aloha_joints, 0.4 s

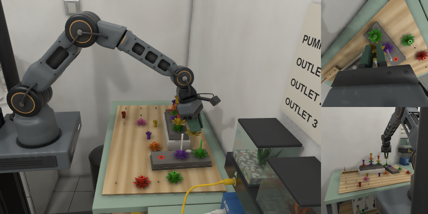R joints 8 36 86 -14 40 -145, 630 -109 150, 30 -20 -93, -55 -83 0, 13. Torso joints 521. Base. Camera 386 -848 613, 14 88 -45, 99 -14 3
[0.138, 0.622, 1.495, -0.251, 0.702, -2.527, 0.14, 0.521, 0.000, 0.000, 0.000]

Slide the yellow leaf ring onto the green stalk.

[0.155, 0.690, 1.386, -0.232, 0.737, -2.564, 0.00, 0.521, 0.000, 0.000, 0.000]
